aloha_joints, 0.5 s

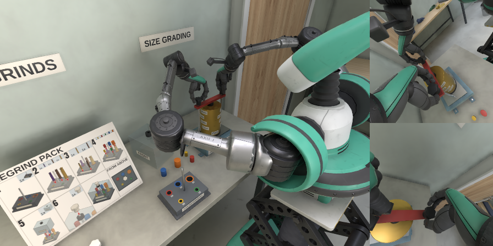R joints 133 30 -104 106 83 -93 101, 507 -78 286, 0 0 -100, 87 -49 0, 34, tips 14 21 125, 24 71 125, 6 69 125, -9 40 61, -21 40 55. L joints 105 40 -75 85 120 -83 -46, 505 80 288, 1 0 -100, 10 99 0, 33, tips 17 -23 124, 24 -70 125, 6 -72 124, -9 -39 62, -21 -39 56. Torso joints 226. Base. Camera -101 621 712, 66 -50 -56, -63 -78 -5
[1.824, 0.691, -1.313, 1.484, 2.096, -1.455, -0.811, 0.34, 0.017, -0.023, 0.124, 0.024, -0.070, 0.125, 0.006, -0.072, 0.124, -0.009, -0.039, 0.062, -0.021, -0.039, 0.056, 2.321, 0.526, -1.823, 1.850, 1.450, -1.622, 1.762, 0.36, 0.014, 0.021, 0.125, 0.024, 0.071, 0.125, 0.006, 0.069, 0.125, -0.009, 0.040, 0.061, -0.021, 0.040, 0.055, 0.226, 0.000, 0.000, 0.000]

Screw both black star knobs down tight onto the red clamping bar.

[2.014, 0.848, -1.497, 1.934, 1.504, -1.230, 0.597, 0.41, 0.016, -0.019, 0.124, 0.024, -0.075, 0.125, 0.006, -0.074, 0.124, -0.009, -0.040, 0.064, -0.021, -0.040, 0.058, 2.146, 0.847, -1.664, 1.905, 1.618, -1.123, 0.507, 0.45, 0.014, 0.017, 0.125, 0.024, 0.076, 0.125, 0.006, 0.075, 0.125, -0.009, 0.040, 0.063, -0.021, 0.040, 0.057, 0.227, 0.000, 0.000, 0.000]
